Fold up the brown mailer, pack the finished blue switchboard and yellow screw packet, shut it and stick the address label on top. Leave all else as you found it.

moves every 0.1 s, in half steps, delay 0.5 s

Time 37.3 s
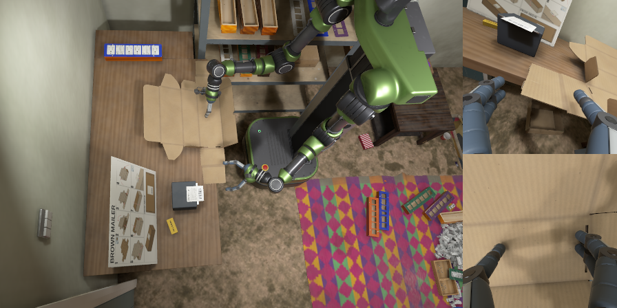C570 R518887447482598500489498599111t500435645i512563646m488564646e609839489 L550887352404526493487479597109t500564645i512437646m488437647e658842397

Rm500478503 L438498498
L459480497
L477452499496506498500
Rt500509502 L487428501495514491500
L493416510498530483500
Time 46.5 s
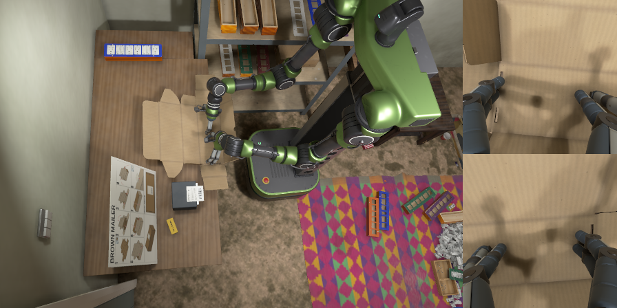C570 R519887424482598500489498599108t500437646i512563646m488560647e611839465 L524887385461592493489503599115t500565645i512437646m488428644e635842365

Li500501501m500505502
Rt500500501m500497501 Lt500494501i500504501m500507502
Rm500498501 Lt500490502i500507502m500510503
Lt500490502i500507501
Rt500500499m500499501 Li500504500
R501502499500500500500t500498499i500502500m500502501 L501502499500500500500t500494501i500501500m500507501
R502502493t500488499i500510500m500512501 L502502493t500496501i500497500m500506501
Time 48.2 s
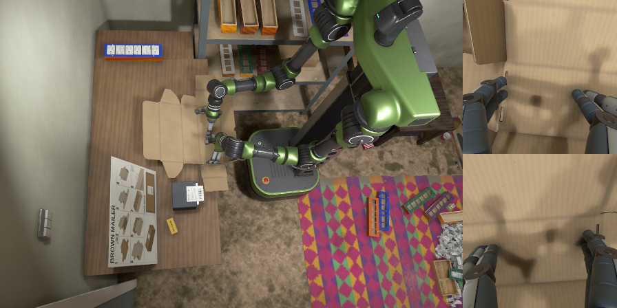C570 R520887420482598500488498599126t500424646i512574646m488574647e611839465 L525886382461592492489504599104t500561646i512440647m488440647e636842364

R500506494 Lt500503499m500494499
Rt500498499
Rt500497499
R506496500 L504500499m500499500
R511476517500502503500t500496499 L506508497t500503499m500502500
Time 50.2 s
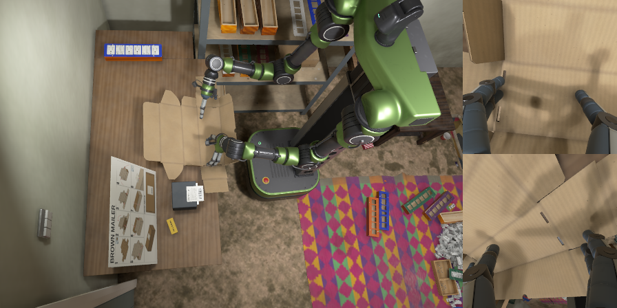C570 R521877442509594467549524584126t500425645i512574646m488574647e611840474 L525887382460591492488504599113t500566645i512437647m488434646e637842364

R509528536472536474500
R505518517 Lm500512502
R504508504495508494500 Lt500493501m500512503
R501504499 Lm500513503
hold
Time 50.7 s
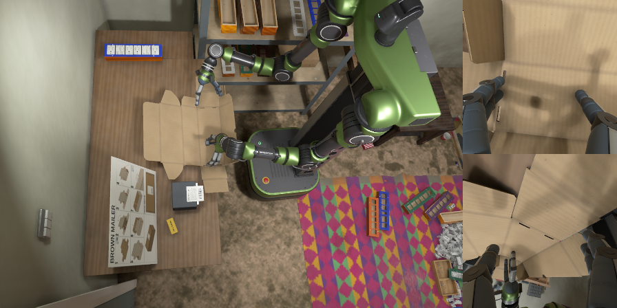C570 R522879454516578440582523552126t500425645i512574646m488574647e614840478 L525887382460591492488503599113t500566645i512437647m488434646e637842364

Lm500514503
Rm500500499
Lm500515503
R502502496 Lt500494502
Lt500493502m500516503
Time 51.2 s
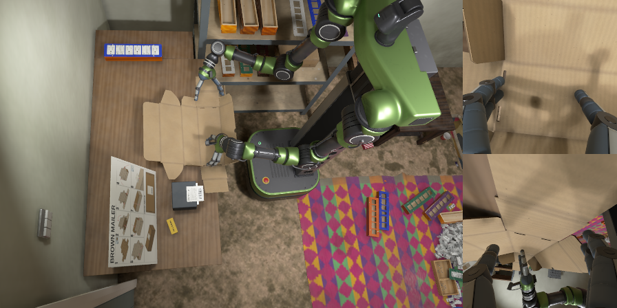C570 R522882458515570431590520539126t500425645i512574646m488574647e615841479 L525886382460591492488504599112t500565645i512437647m488434646e637842364

hold
Lm500517503
Rm500500501
Lm500518503
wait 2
Ri500512494m500512494 Lm500519503
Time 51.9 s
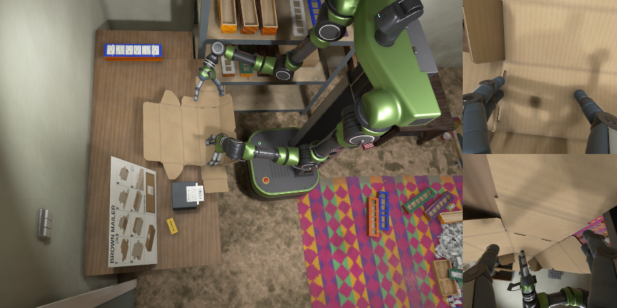C570 R522882457515571431590520539126t500425645i512574646m488574646e615841479 L525886382460591492488503599112t500565645i512437647m488435646e637842364

Ri500516491m500516491
Ri500516491m500516491 Lm500520503
Ri500515490m500515490
Ri500512492m500514490
Ri500509493m500511491 Lm500520503
Ri500507494 Lt500492502m500521503
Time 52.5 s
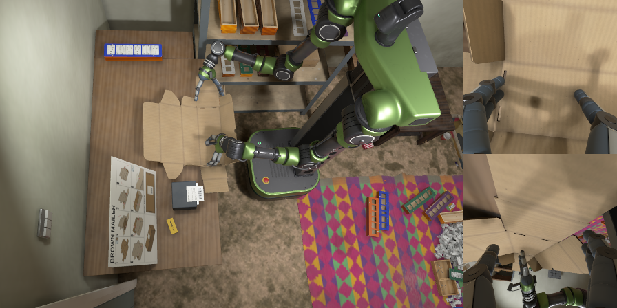C570 R522882457515571431590520540126t500425645i512580644m488580644e615841479 L525886381460591492488504599111t500565645i512437647m488435646e637842364

Lt500492501
Ri500503498
Lm500522502
hold
hold
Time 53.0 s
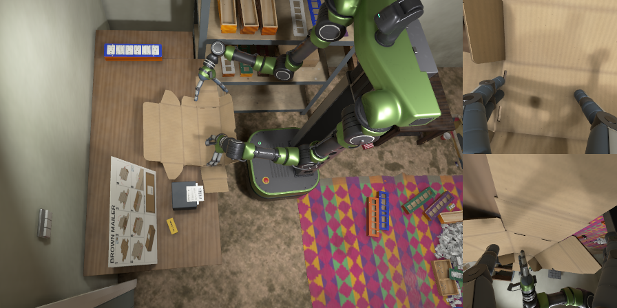C570 R522882457515571431590520539126t500425645i512600631m488601630e615841479 L525886381460591492488504599111t500565645i512437647m488435646e637842364

Lt500495502m500520503
hold
R506506489500502500500 L506520500
R515514475499502499500 L506524500t500496502
R518518452 L506526500t500496501m500518503
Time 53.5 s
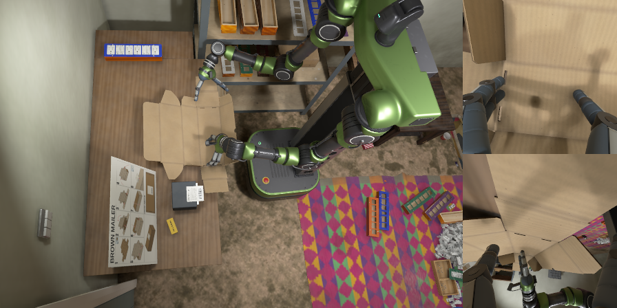C570 R522882457515571431590520539126t500425645i512604628m488603628e615841479 L525886381460591492488504599107t500562645i512437647m488438646e637842364

R517512431497496500500 L504526499501500499500t500497501
R502498426500494500500
R485482440501492501500 Lm500518503
R469468452504494502500m500496504 Lt500499500m500518503
R460464458504498502500m500491509
R460464452507498502500m500489510 Lt500501500
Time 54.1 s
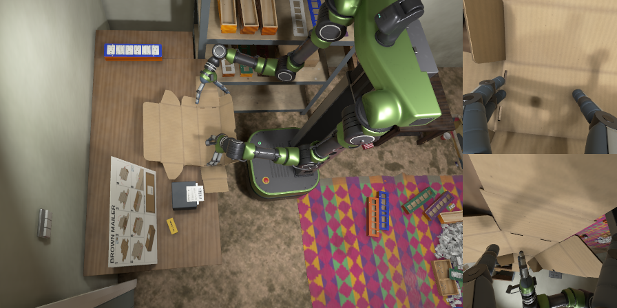C570 R524884451515570430590520539126t500425645i512604628m488603628e618841477 L525886381460591492488504599107t500562646i512437647m488438647e637842364

R462466445508498503500m500487512 Lt500501500
R474474434507494504500m500487510 Lt500501500
R491488423506492503500m500491507 Lt500501500
R509506417503492503500m500497503 Lm500517502
R525520419m500504497 Lt500501500m500516502
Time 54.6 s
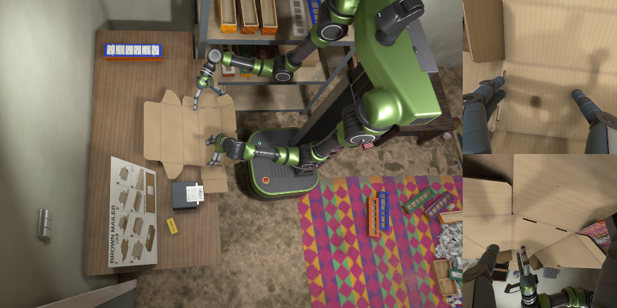C570 R519878442520572433587519546126t500425645i512604628m488605627e611840476 L525886381460591492489504599107t500562646i512437647m488438647e637842364

R529524434500498500500m500509492 Lt500502500
R520518460m500505495
R507504493m500505495 Lm500515503
R494484525502500496500 Lt500502500
R487476553503500494500m500499500 Lm500514503
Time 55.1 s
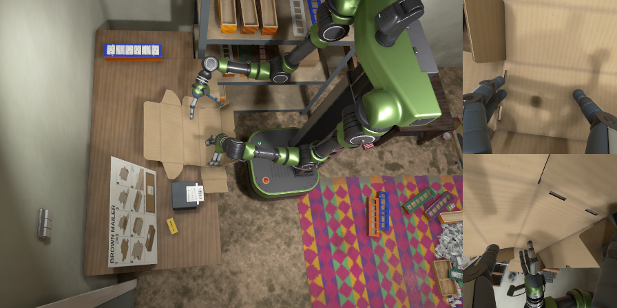C570 R518877428522575437584519551126t500425645i512604628m488600632e608839473 L525886381460591492489504599108t500563646i512437647m488439647e637842364

R488484572506502495500
R492496582507502493500m500498502 Lt500503499m500514502
R493504586509502495500m500501499 Lm500513502
R492506585510504496500m500501500 Lt500504499
R489510582513506496500
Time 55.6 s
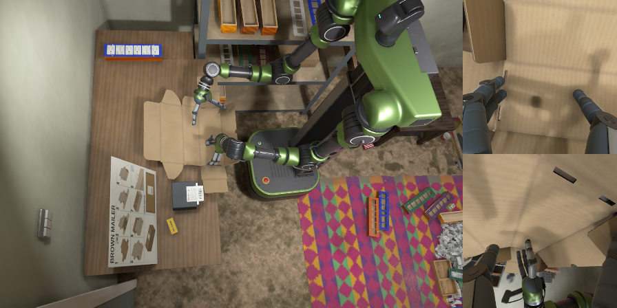C570 R519876427523575438584517552126t500425645i512604628m488605626e608839472 L525886381460591492489504599108t500563646i512437647m488439647e637842364

R487512579516508496500m500499501 L506526500
R484514576516508496500 Lm500512503
R482512574517508498500
R482512574518508496500
R482512574518510496500 Lt500504500m500512502
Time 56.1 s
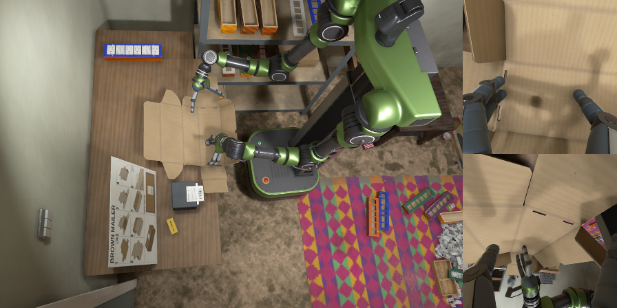C570 R517876444525577441586511551126t500425645i512604628m488605627e606838476 L525886381460591492488504599108t500563645i512437647m488438647e637842364

R482514574518510496500 Lm500511502
R481524559514508498500
R478544532509506495500
R479548509503504494500
R484534498 Lm500510502
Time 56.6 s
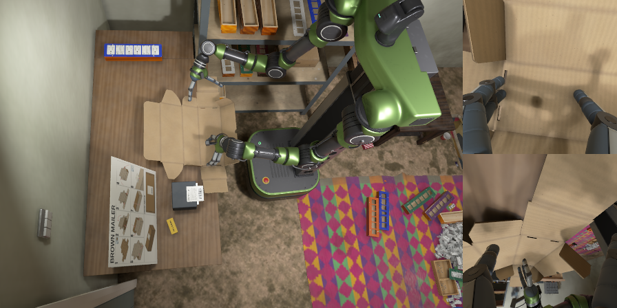C570 R513879461523583449589503546126t500425645i512604628m488604628e602837480 L525886381460591491488504599109t500564645i512437647m488438647e637842364

R495518486496502496500
R502508468487502493500 Lt500502499
R514492457483498494500 Lm500509502
R530470456485496495500
R545454460487492501500 L506526500
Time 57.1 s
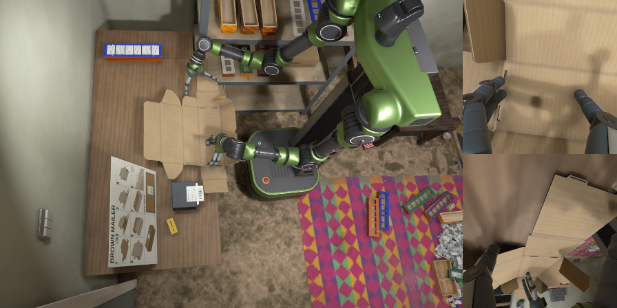C570 R509886468524585453591498542126t500425645i512604628m488604628e598835482 L525886381460591492488504599110t500565646i512437647m488438647e637842364

R555450459491488505500t500499501
R552464451494484505500
R540486437497484503500t500501501
R525508430499486501500t500503501
R509528425500488500500
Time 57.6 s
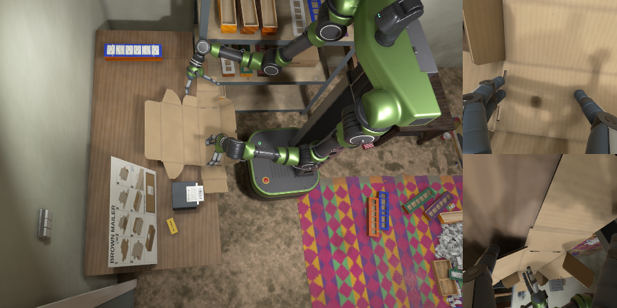C570 R512882462527580446590499543126t500425645i512604628m488604628e600836481 L525886381460591492488504599110t500564645i512437647m488437647e637842364

R499530438t500502501 Lt500502500
R495524460t500501501
R497504491499500499500t500501501 Lm500509503
R497482523499506496500t500502501
R487476551499512493500
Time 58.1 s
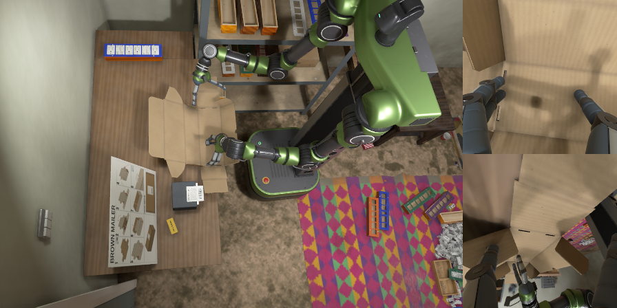C570 R520879450530579447586502551126t500426646i512604628m488604628e605838477 L525886381460591491488504599110t500564645i512437647m488438647e637842364

R470488573499516493500 Lm500508502
R464502570499514493500t500501500
R473508547t500501500
hold
hold
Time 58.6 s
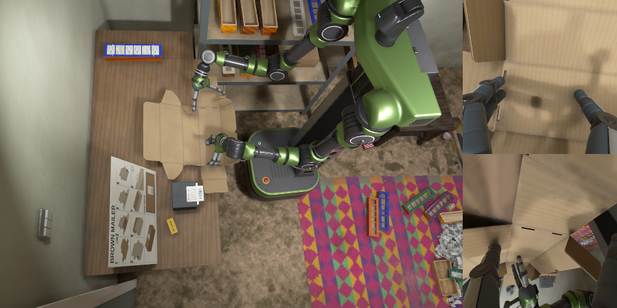C570 R518880449530578446587501550126t500428648i512604628m488604628e604838477 L525886381460591491488504599110t500564646i512437647m488438647e637842364

hold
hold
hold
hold
R489526491497504497500
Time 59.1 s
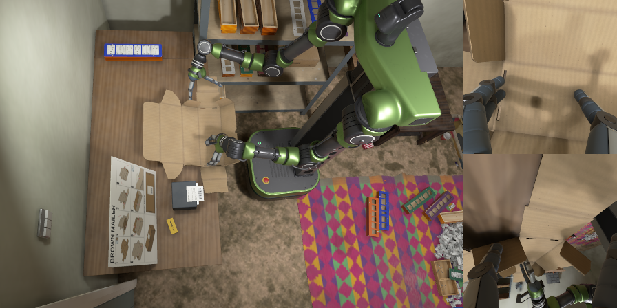C570 R514880458530577443589499545126t500429648i512604628m488604628e599836480 L525886381460591492488504599110t500564646i512437647m488437647e637842364

R478550485496508493500 Lm500508501
R479548487 Lm500507501
R488530487
R498512469497502497500
R506502448494500497500
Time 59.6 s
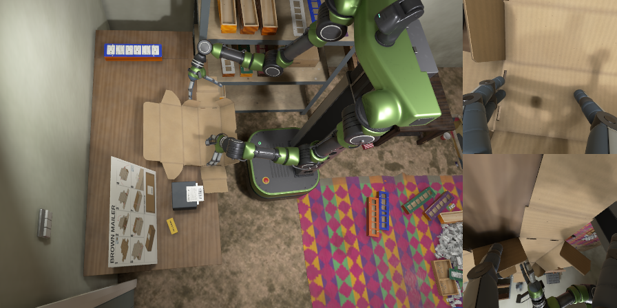C570 R513881458529577443590499544126t500429648i512604628m488604628e599835480 L525886381460591492488504599110t500564646i512437647m488437647e637842364

R513490452487500495500 Lm500507502
R518476469480498494500
R527466488475494496500 Lm500507503
R536464494472490499500
R544476491474490505500
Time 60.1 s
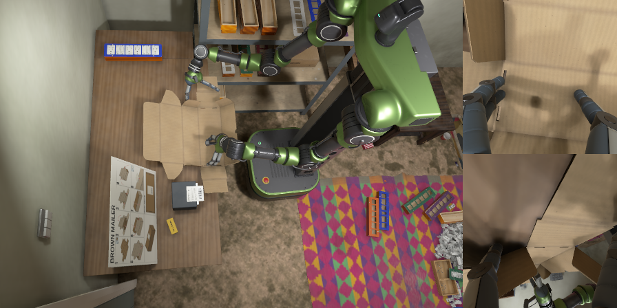C570 R511887453531574440591496542126t500429648i512604628m488604628e596834479 L525886381460591492488504599110t500564646i512437647m488437646e637842364

R548492487480492511500 Lt500502499
R548510487481496518500
R546524484480502525500
R536532474482516533500 Lm500509502
R522534468485530539500
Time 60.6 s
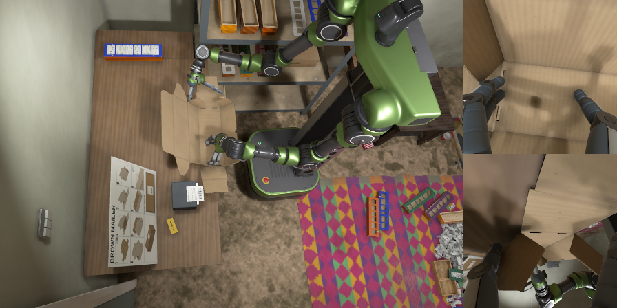C570 R516881449534563430590501544126t500428647i512604628m488604628e599835480 L525886382460591492488504599110t500564646i512437647m488436647e637842364

R512526475491530531500 Lt500499501
R508518482495522518500 Lt500498501m500509502
R505512479500524508500i500502498 Lt500497501
R504510472500532503500 Lt500496502
R505508473500530503500
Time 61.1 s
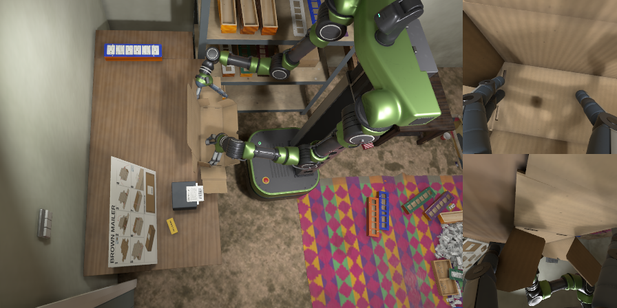C570 R522884446517558420590523536126t500426646i512604628m488604628e613840478 L525886382460591492489504599113t500567644i512437647m488436647e637842364

Lt500496502
Lt500496502
Lt500495502
Lm500510503
Lt500494501
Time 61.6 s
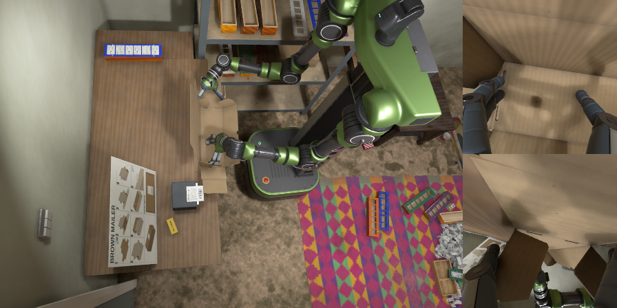C570 R522886443496558418594530517126t500425646i512609623m488604628e626843475 L525886382460591492489504599113t500566645i512437647m488436646e637842364

R509502492500498497500t500501499i500463524m500469518 Lm500511503
R519496491497500489500i500462524m500469519
R526490492495504483500i500458522m500470517 Lt500494501
R527486491492506480500t500503501i500463513m500474512 Lm500513502
R523484492492508480500t500505502i500471509m500476510
R517482495489510483500t500507503i500479506m500479508 Lm500515503
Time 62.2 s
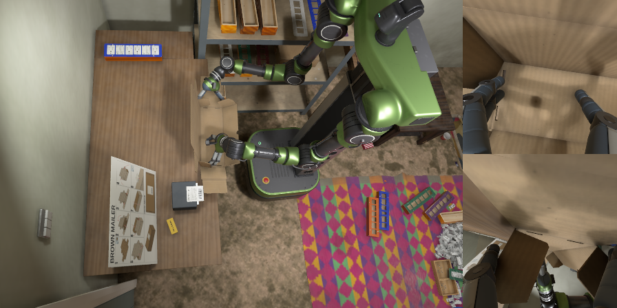C570 R522886442492557418594531513126t500425646i512608624m488603629e628843475 L525886382460591492489504599112t500566645i512437647m488435646e637842364

R510482496486512485500t500509504m500483506
R504482496486512485500t500511505i500485503 Lt500495502i500500499m500516503
R503482497485512487500t500513506i500488503 Lm500517503
R502480496485510487500t500514506i500491502m500493502 Li500499499
R500484497486508488500t500514506i500493502m500495502 Lm500518503
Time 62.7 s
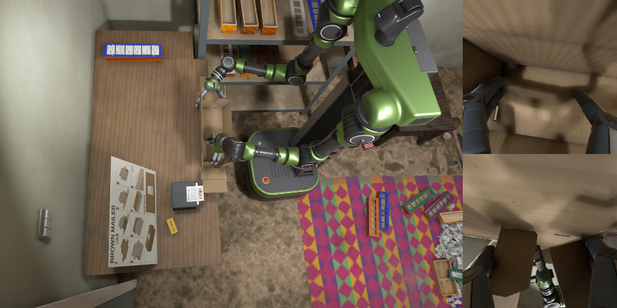C570 R526884442499555416598519511126t500420642i512568648m488574646e630843474 L525886382460591493489502599111t500564645i512437647m488434646e637842364

Rt500514505i500494501m500496501
R501496499t500514505i500496501m500497501 Li500497500m500519503
R501498499t500514505i500497501m500498501
R501500501i500498501m500498501 Li500496499
R501502501i500499500m500498500 Lm500520503
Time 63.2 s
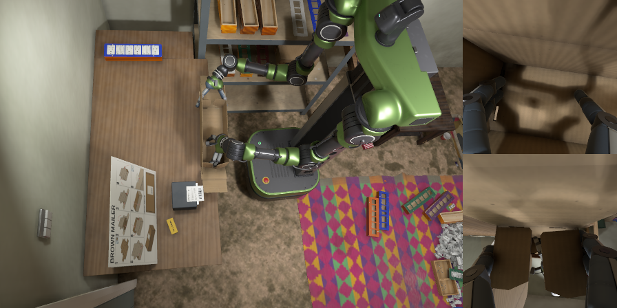C570 R527881442498546411599510503126t500422644i512564649m488567649e631843474 L525886382460591494489501599111t500564645i512439647m488434646e637842364

Rt500513504i500499500m500498500 Lt500494502m500521503
Rt500512504i500499500
Ri500499500m500498501 Li500496499m500522503
Ri500501500m500498501
Rt500509503m500498501 Lm500523503
